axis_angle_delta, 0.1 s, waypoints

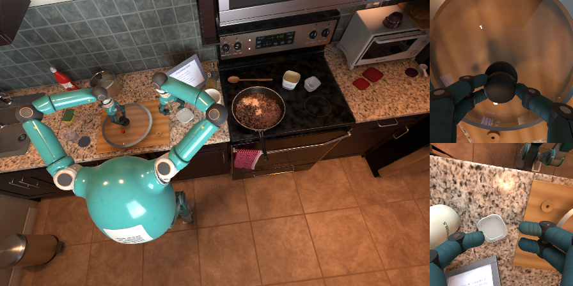R 385 -252 203, -1 -1 -100, -23 97 -1, 40, tips 0 -29 130, 12 28 131, -12 28 131. L 453 95 100, -1 0 -100, 94 -34 -1, 33, tips 0 25 145, 12 -24 146, -12 -25 146. Base. Camera -285 -486 1124, 44 3 -90, -9 -99 -8

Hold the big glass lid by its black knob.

right position: 0.0 0.0 0.0; rotation: 0.22 -0.18 0.96 0.4; gripper: 3.0; thumb: 0.0 0.6 -0.1; index: 0.0 -0.6 -0.1; middle: 0.0 -0.6 -0.1
left position: -0.1 -0.1 4.6; rotation: -0.69 -0.69 0.22 0.4; gripper: 1.9; thumb: 0.0 -3.1 -1.4; index: 0.0 2.4 -0.9; middle: 0.0 2.4 -0.8
base: 0.0 -0.1 0.0
